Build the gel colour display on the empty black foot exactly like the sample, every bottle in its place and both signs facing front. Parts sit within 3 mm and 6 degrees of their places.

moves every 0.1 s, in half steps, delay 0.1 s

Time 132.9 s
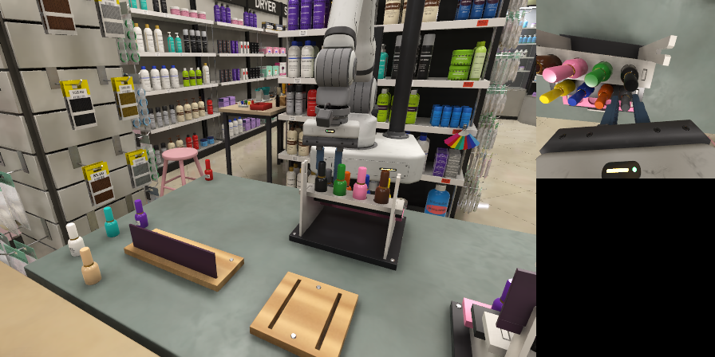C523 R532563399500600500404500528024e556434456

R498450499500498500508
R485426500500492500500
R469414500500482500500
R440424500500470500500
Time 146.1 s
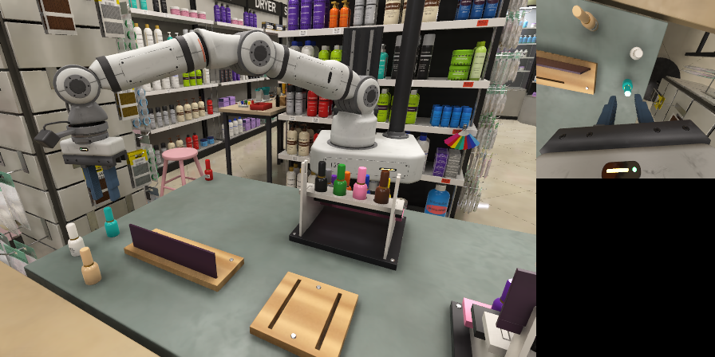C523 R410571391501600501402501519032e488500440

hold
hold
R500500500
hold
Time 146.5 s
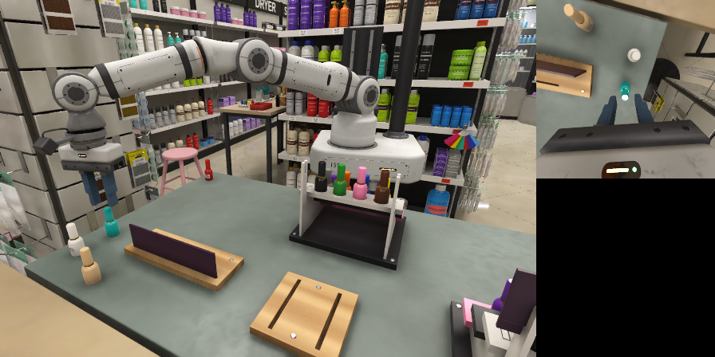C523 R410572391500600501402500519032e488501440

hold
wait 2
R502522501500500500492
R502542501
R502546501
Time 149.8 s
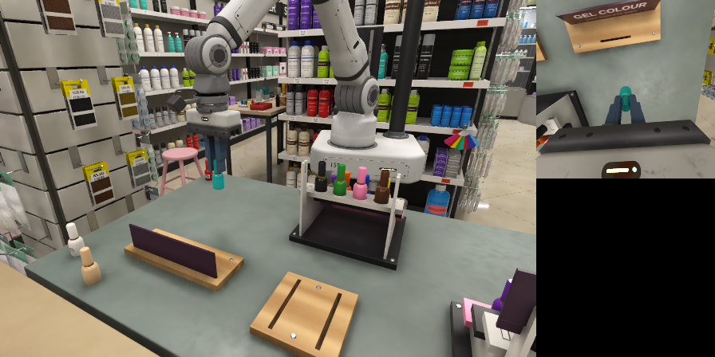C523 R476556401499600500417500556014e531443454

R609472505501522498500
R609470503501522498500
R608470500501522498500
R606472498501522498500
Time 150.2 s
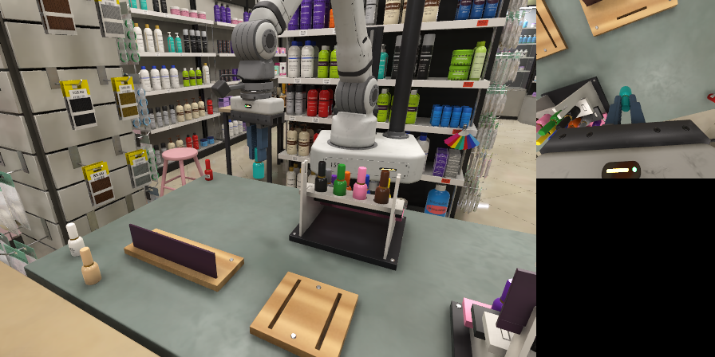C523 R499550401500600500427500568014e545435460

R607472496500522500500
R608472492500522500500
R606472490501522498500
R607472488501522498500
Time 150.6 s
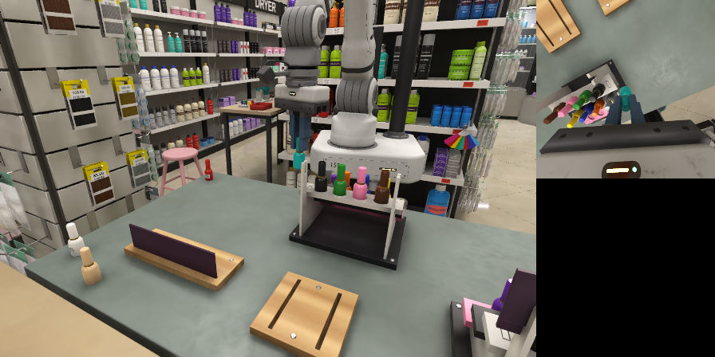C523 R521544400499600500439500579014e557431467

R608472486501524498500
R608472486499522498500
R608478486499522498500
R608492486501522498500
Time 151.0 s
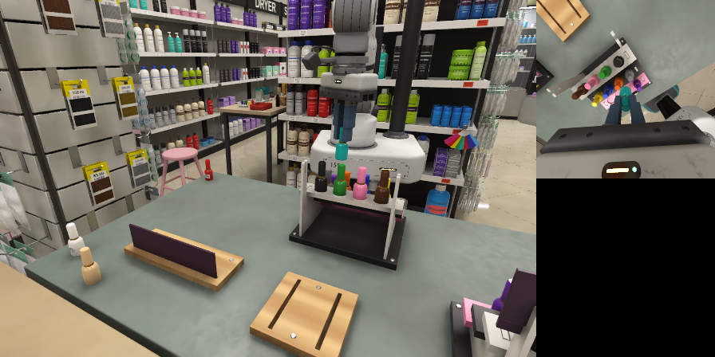C523 R543539398500600500453500588014e565429473

R606512485500520500500
R587546486500516500500
R565576491501510498500
R538598492501506498500
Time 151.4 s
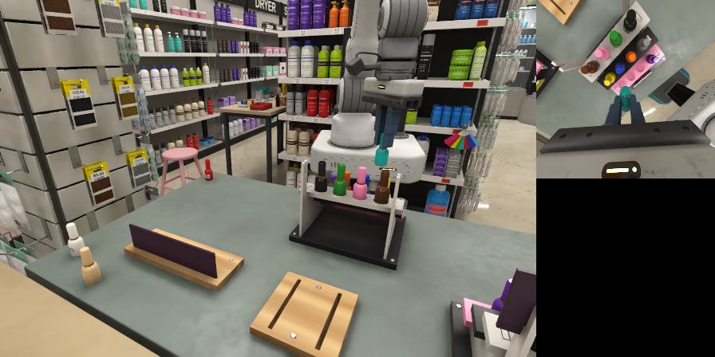C523 R562547396499600500463500593014e568430467

R516602494
R504584499
R500560500
R500536500
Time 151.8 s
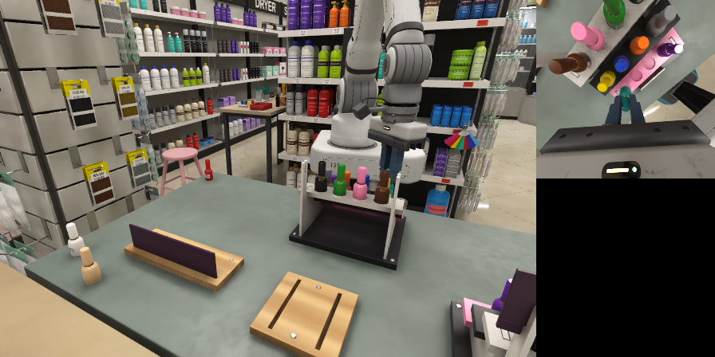C523 R564565395500600500464500593014e568434454

R501522498
R501510498
hold
hold
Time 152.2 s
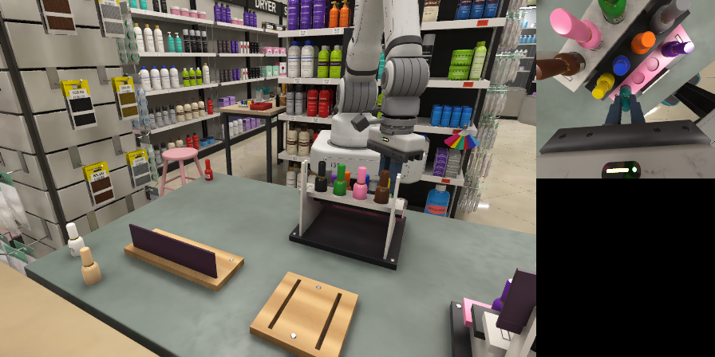C523 R564568395500600500464500593014e568435451

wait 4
R499502502
R499504502
R499506502
R500506500
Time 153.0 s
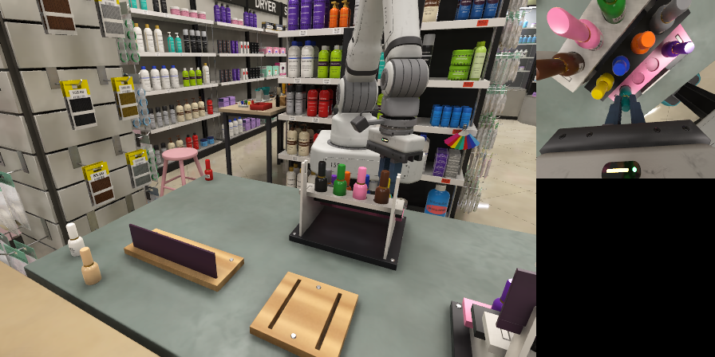C523 R564569395500600500464500593014e568435451

R500508500
R500508500
R500508500
R500508500
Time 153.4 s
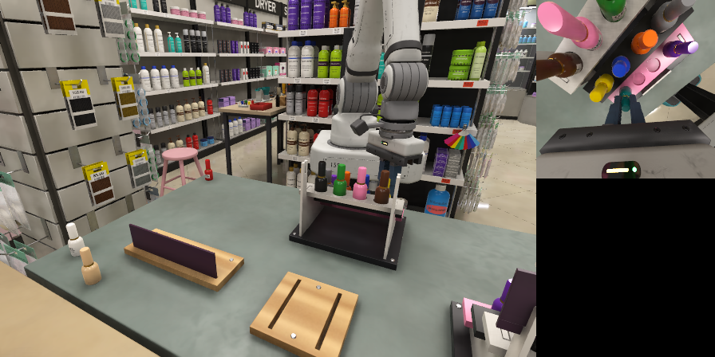C523 R564571395500600500464500593014e567436449

hold
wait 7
R500500500500500500510
hold
hold
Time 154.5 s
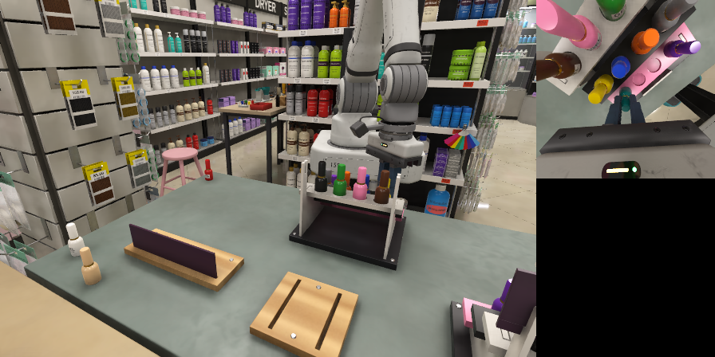C523 R564571395500600500464500593014e567436449

hold
hold
hold
R499488502
R499464502
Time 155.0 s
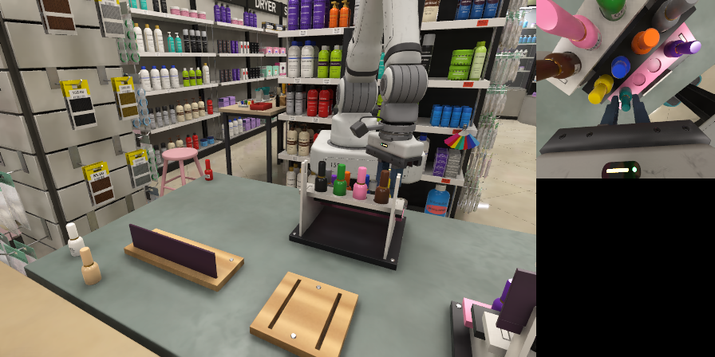C523 R564571395500600500464500593024e568436449

R493436504500504500508
R482414512500508500500
R464412525500516500500
R441428540500524500500
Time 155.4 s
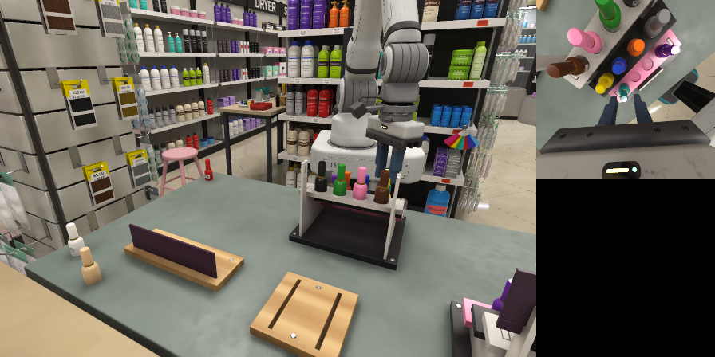C523 R561557397500600500468500595032e567430464

R422454551500530500500
R411478559500534500500
R408498562502538501500
R408510562502540501500
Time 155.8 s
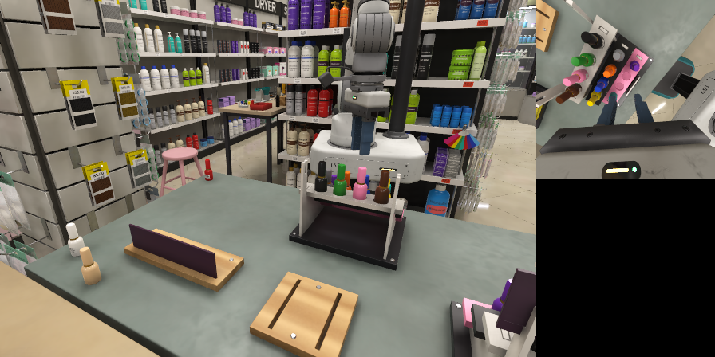C523 R545548408501600499490501599032e565428476

R407518562502538501500
R407518562501538502500
R408520564501538502500
R408520562501538502500
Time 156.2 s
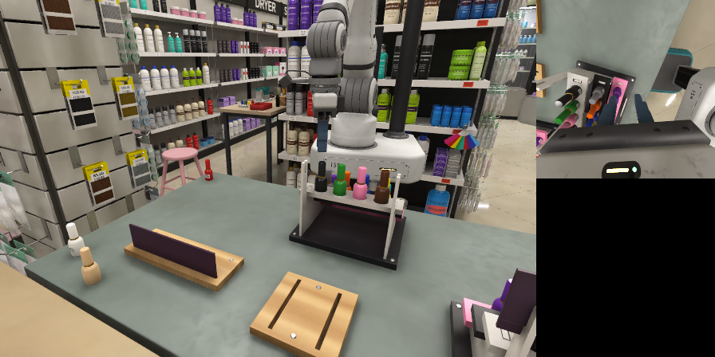C523 R526551420501600500518500598032e561428478

R407520562499538502500
R407520562502538501500
R406520564502538501500
R405520561501538502500
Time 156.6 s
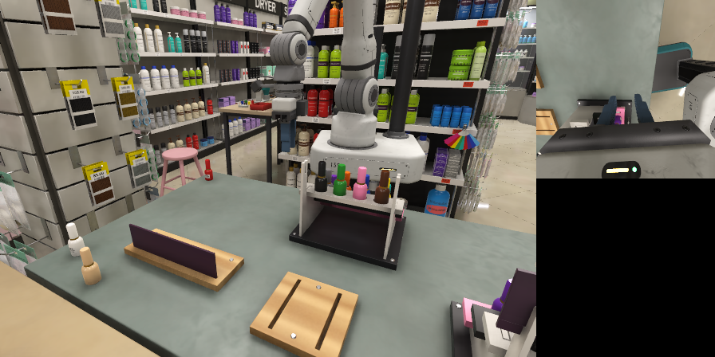C523 R507555434501600499544500590032e553429477

R405520561501538502500
R407518562501538502500
R406520564502538501500
R406520564502538501500
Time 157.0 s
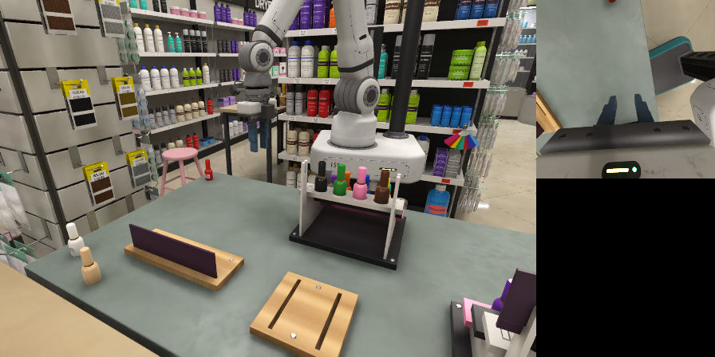C523 R488559446500600499567500574032e542432477

R405520561501538502500
R407520562501538502500
R407522562501536502500
R407524562502530501500
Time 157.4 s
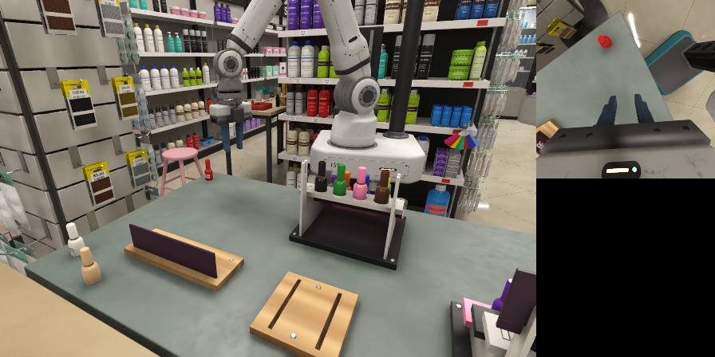C523 R469563459500600500584500554032e528437479

R412528557500522500500
R424532550499514502500
R447534535
R474530518
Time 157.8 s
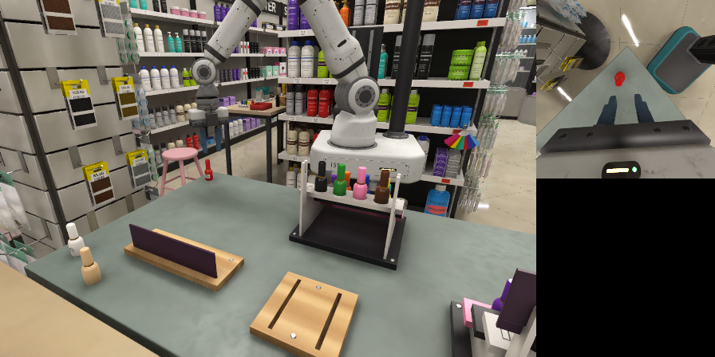C523 R452568471500600499591500541032e515444482

R493522504502500501500
hold
hold
hold
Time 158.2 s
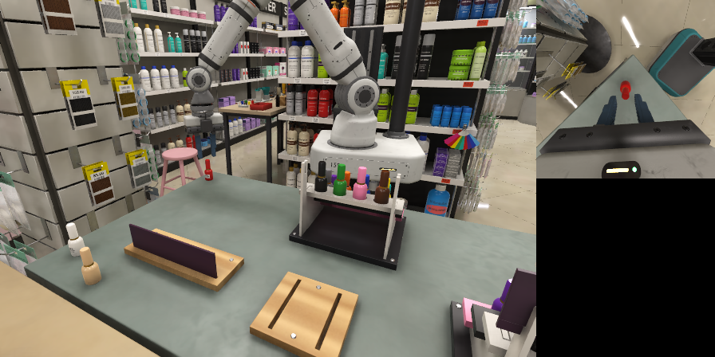C523 R450572472500600500591500541032e513445482

hold
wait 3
R500522500500500500492
R500542500
R498546499
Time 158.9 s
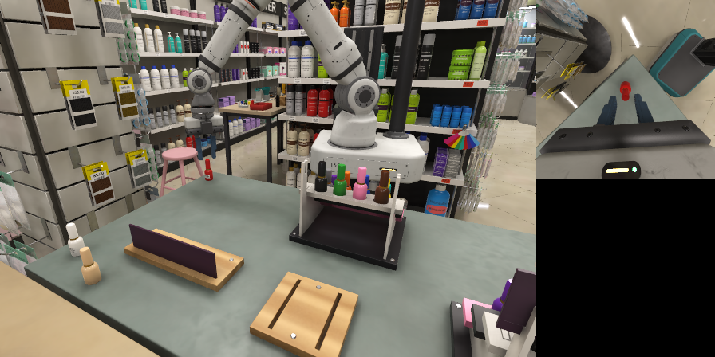C523 R450576472500600500591500541032e510447482

R500534500
R500516500
R500506500
hold
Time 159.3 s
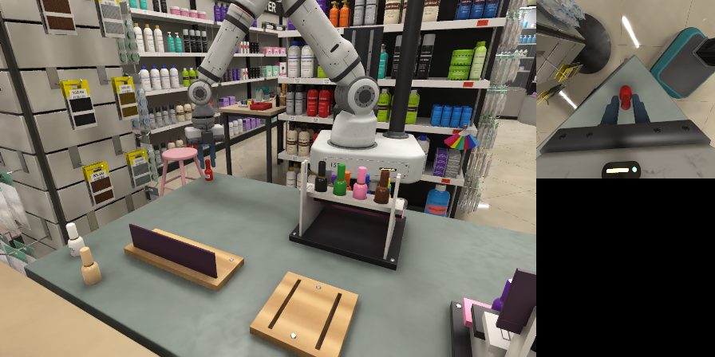C523 R450581472500600500591500541024e508449481

R500500500500500500476
hold
hold
hold
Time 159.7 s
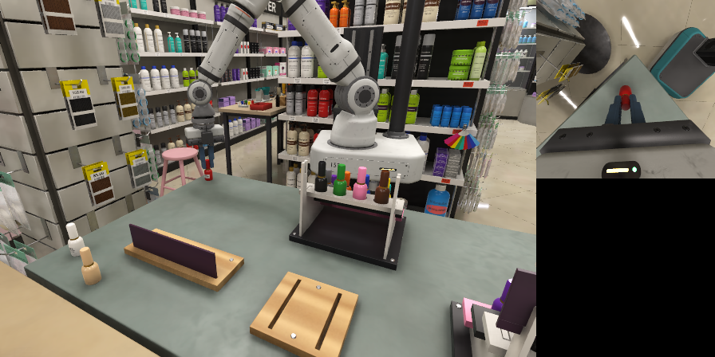C523 R450581472500600500591500541013e507449481

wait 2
R510480494
R525464484500496500500
R553456467500482500500
R573462452500466500500
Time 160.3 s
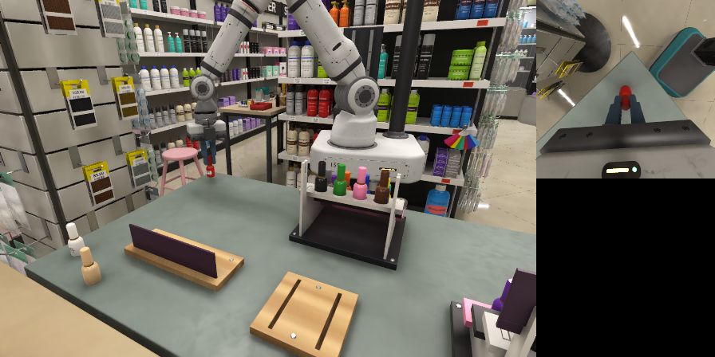C523 R455575468500600500589500546013e514445480

R584466444500448500500
R586470443498434499500
R586474443499426498500
R586476443501424498500
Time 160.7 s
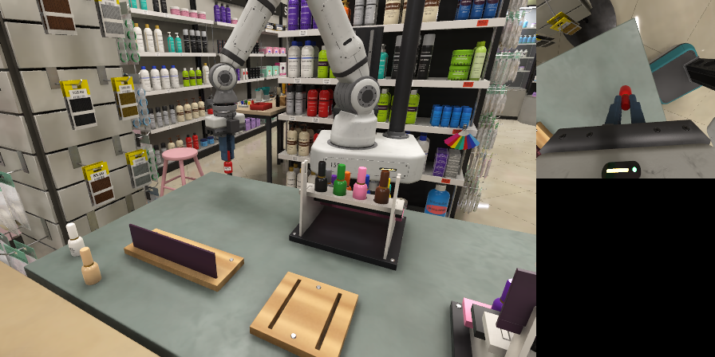C523 R473569456499600500561501579013e528437476

R584476442501424498500
R584476442498422499500
R584476444498422499500
R586476445499422498500
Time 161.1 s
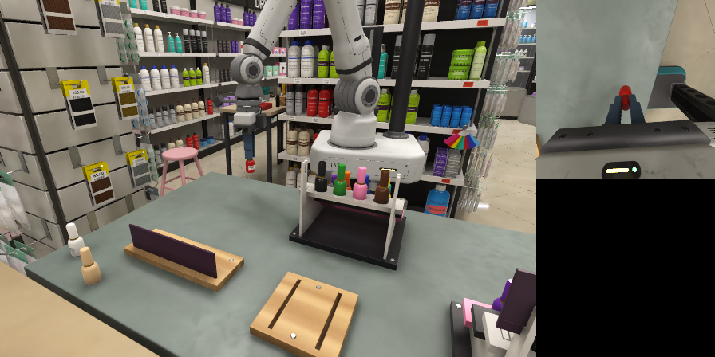C523 R490564444499600500510500599013e541433474

R586474443501422498500
R584476442501422498500
R584476442499422498500
R584476444499424498500
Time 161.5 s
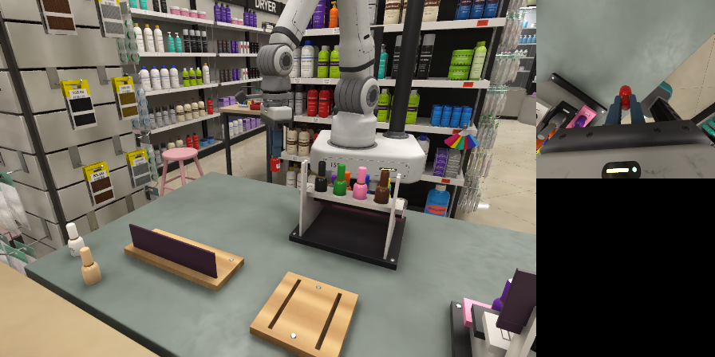C523 R508559432500600500456500590013e553430474

R584474442498424499500
R584476442498422499500
R584476442501422498500
R584476442501422498500
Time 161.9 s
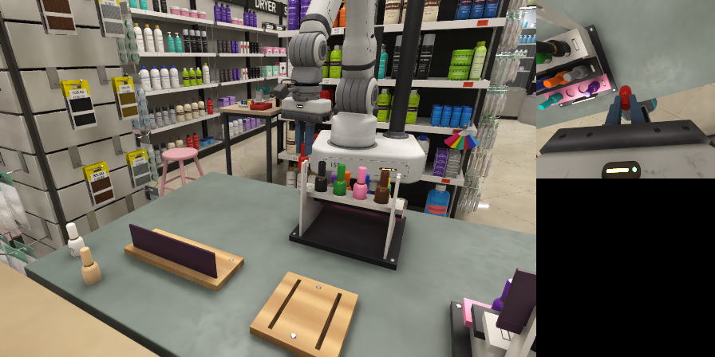C523 R525554421500600500415500553013e561428476

R585480440499422498500
R585486440499422498500
R585500440499424498500
R584516442501426498500
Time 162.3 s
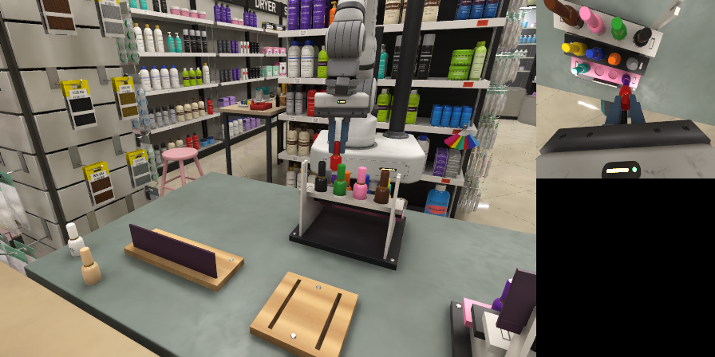C523 R543551408500600500400500500013e564429473

R571544451500440500500
R554568461498456499500
R532570475499474498500
R513556489499488498500
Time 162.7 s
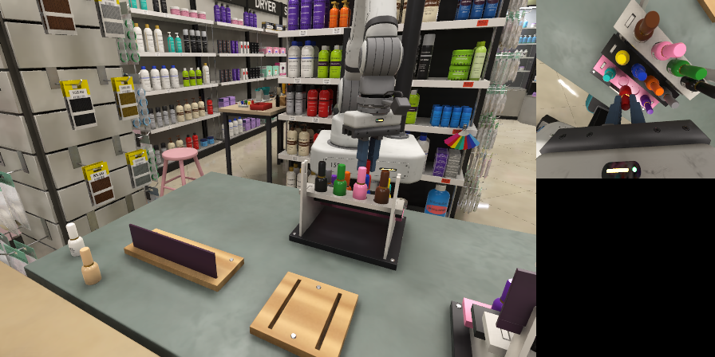C523 R555563400500600500406500467013e565432459

R503536497500496500500
R500522500
hold
hold
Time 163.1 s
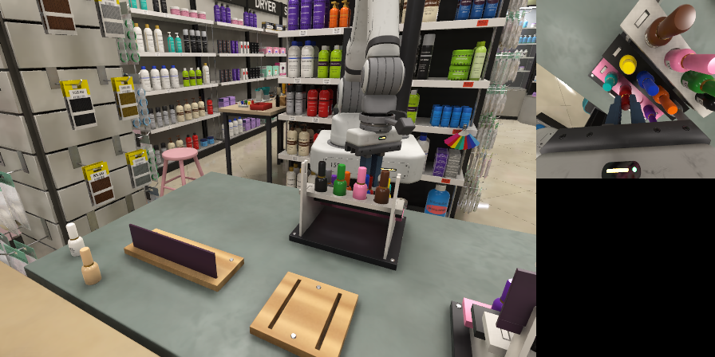C523 R555568400500600500406500465013e564434454

hold
hold
R500500500
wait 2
R500502500
R500504500
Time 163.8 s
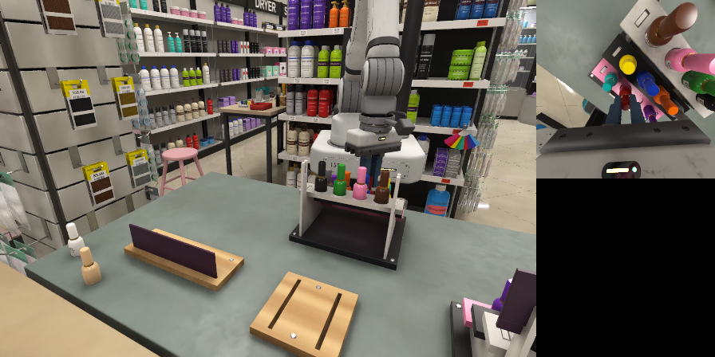C523 R555568400500600500406500465013e564434454

R500506500
R500508500
R500508500
R500508500
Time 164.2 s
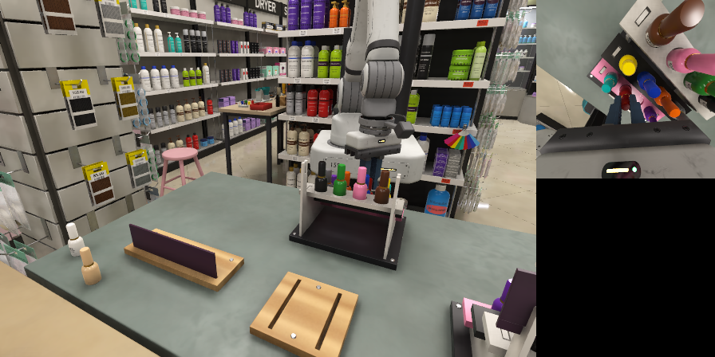C523 R555570400500600500406500465013e564435453

R500508500
R500506500
R500504500
hold
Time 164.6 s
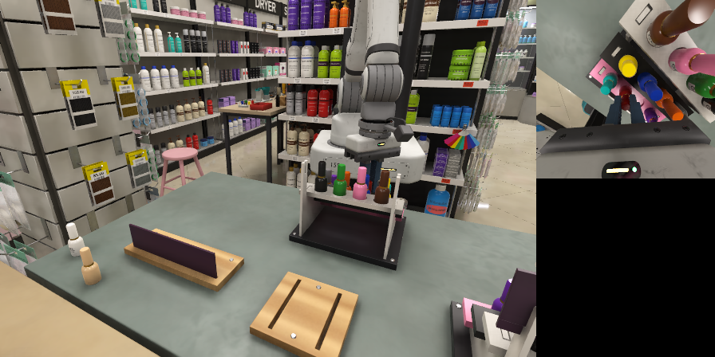C523 R555571400500600500406500465013e564435451

hold
R500500500
hold
hold
hold
R500500500500500500510
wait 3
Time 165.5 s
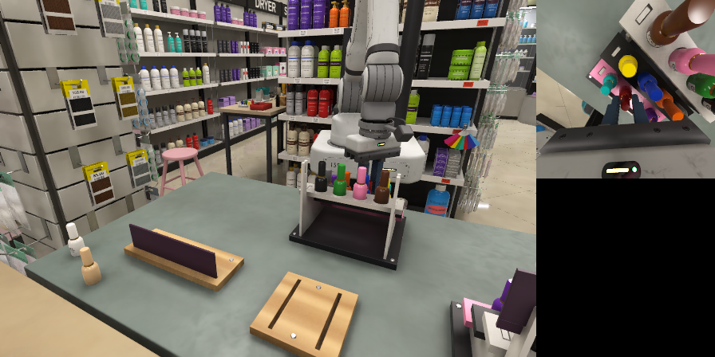C523 R555571400500600500406500465023e564435451

R500492500
R500474500
R500448500500500500508
R500424500
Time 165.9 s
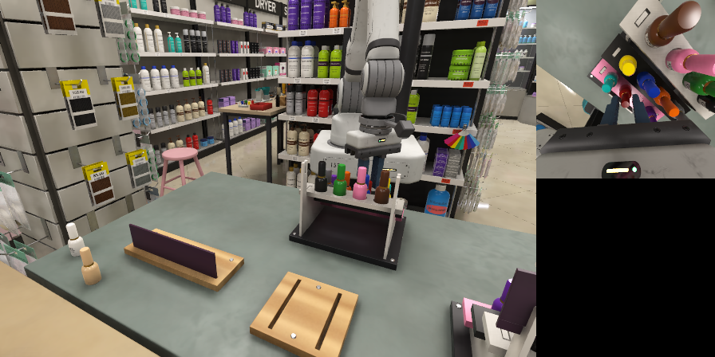C523 R555566400500600500406500465023e564433456

R500406500
R500400500
R500406500
R500426500
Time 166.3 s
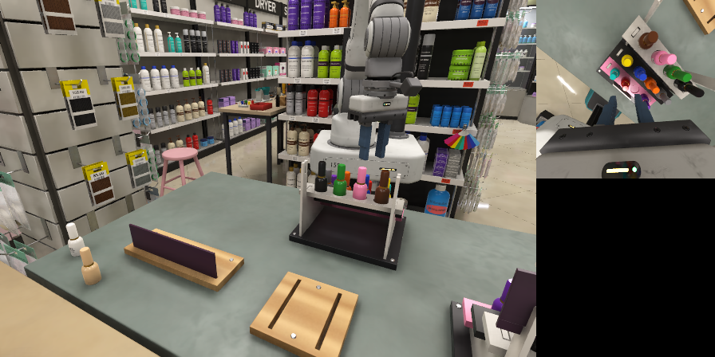C523 R555546400500600500406500465031e567429472

R500450500
R500476500
hold
hold
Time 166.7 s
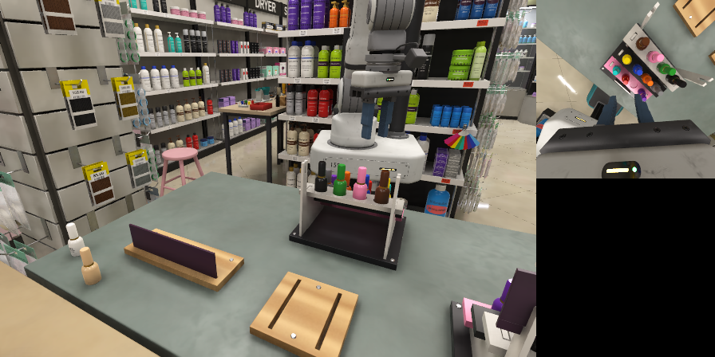C523 R555539400500600500406500465031e568428476

hold
B503500492
B510500477
B518499455
R497502497 B524499436
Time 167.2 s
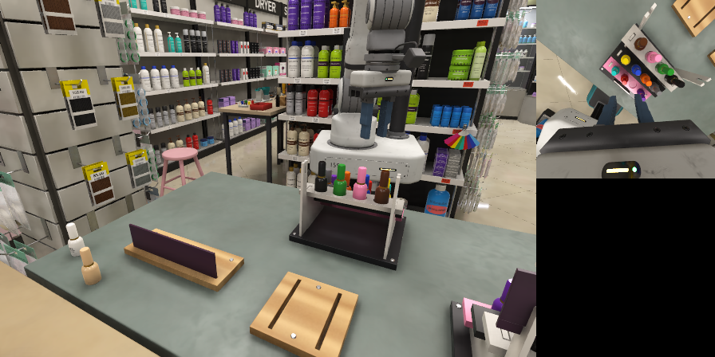C523 R552539398500600500405500468031e565428472

R496502499 B526499422
B527498415
B524497419
B518497431
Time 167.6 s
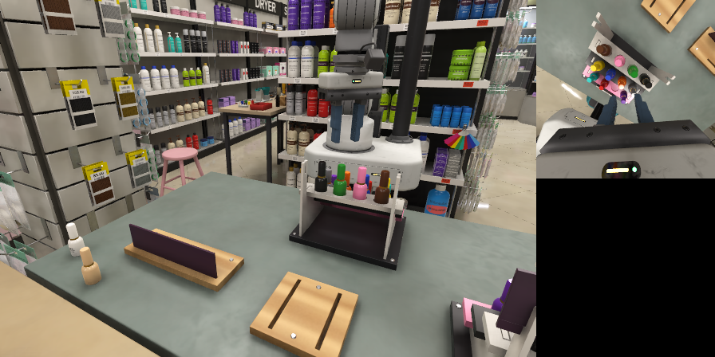C523 R532540392500600500402500482031e557428464

B509496452
hold
R501498502
R506498502
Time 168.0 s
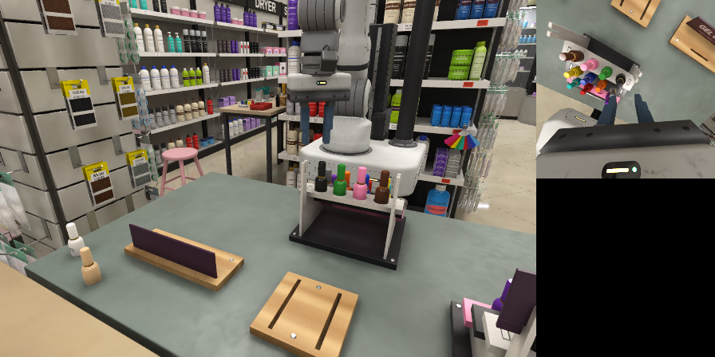C523 R523540392500600500400500491031e555428462

R502500499
hold
hold
R475508501500498500500 B500500500
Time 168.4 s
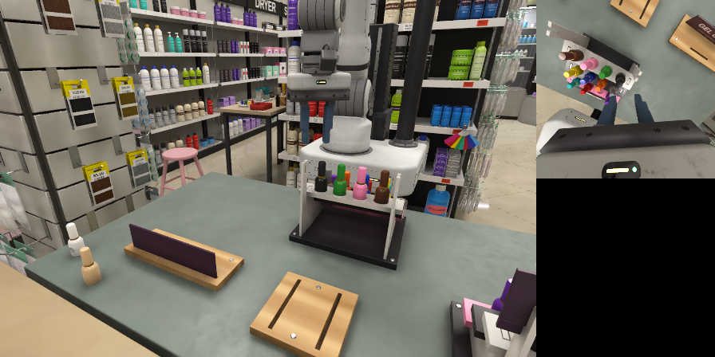C523 R523539392500600500400500491031e555428462

R446516500500494500500
R411524492500480500500
R389528482500466500500
R374530474500452500500
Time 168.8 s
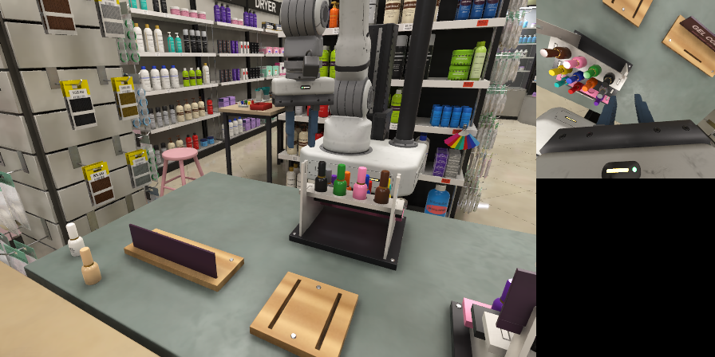C523 R510543392500600500402500482031e547430454

R369530473500444500500
R369528473499440502500
R366526474499438502500
R366524474499438502500
